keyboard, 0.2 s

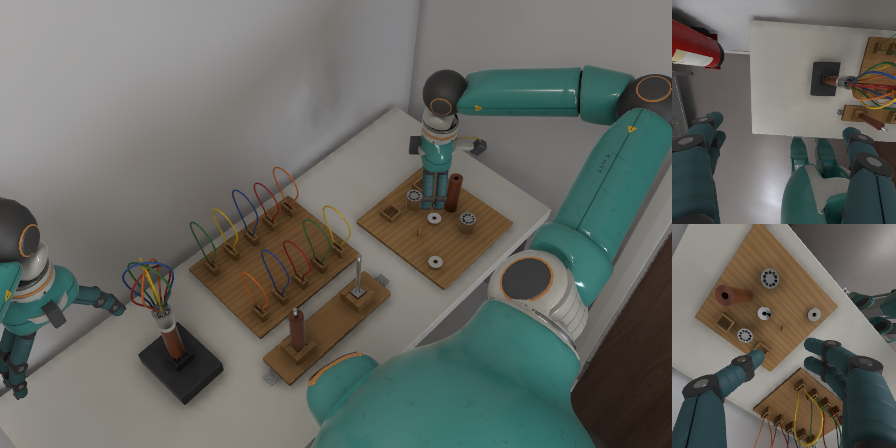R 169 999 836, -1 100 0, 1 0 -100, 43, tips 0 -30 145, 12 30 147, -12 30 146. L -337 803 420, -2 100 1, 70 1 72, 126, tips 0 75 145, 12 -74 147, -12 -74 147. Base. Camera 1155, 0 80 60, 100 0 0

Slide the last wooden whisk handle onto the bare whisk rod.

R> d28 f11 w31
